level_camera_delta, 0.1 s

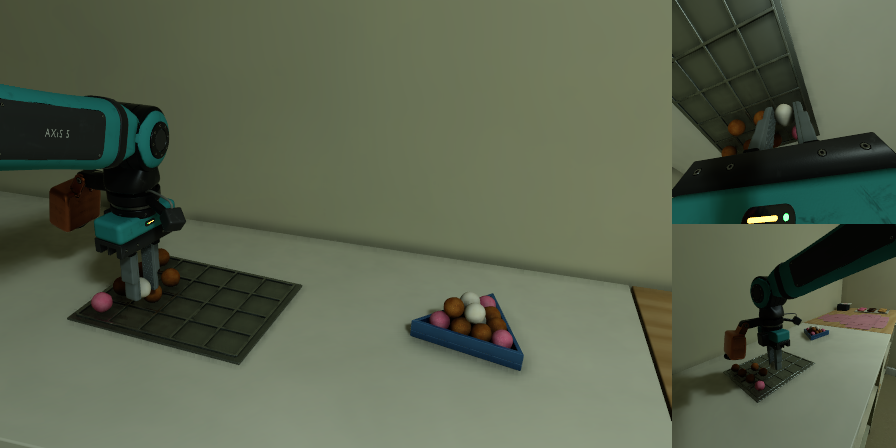R -255 497 830, 0 100 0, -46 0 -89, 26. Camera 558, 2 42 91, 100 -5 0

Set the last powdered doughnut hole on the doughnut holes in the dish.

R560471499500493500499
